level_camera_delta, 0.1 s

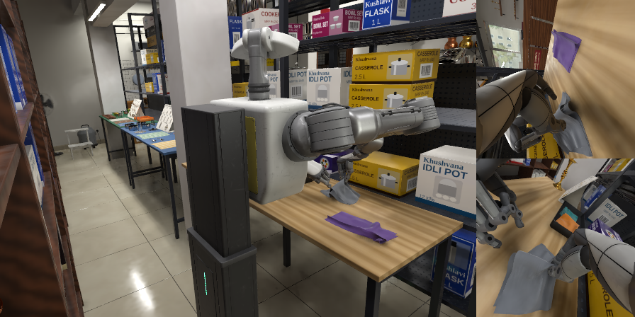R 467 518 1327, -5 100 -1, -51 -2 86, 0, tips 17 40 135, 18 55 136, 7 48 68, -11 47 60. L 354 511 1272, 56 74 36, -54 0 84, 33, tips 13 -17 134, 16 -84 136, 7 -47 80, -11 -43 71. Base. Camera 597, -2 28 96, 100 6 0

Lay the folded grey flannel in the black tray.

R500500500t502522492i504478491m500500500r500500500 L514509494502501498499t500500500i500501500m500500500r500500499 B500500500
